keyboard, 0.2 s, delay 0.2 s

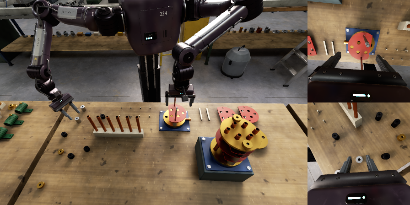R -491 666 517, 43 87 -26, -51 0 -86, 44. L 106 577 504, 1 100 6, -100 0 6, 110. Base. Camera 736, -3 75 67, 100 4 0

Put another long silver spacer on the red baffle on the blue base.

L> d26 r16 w2
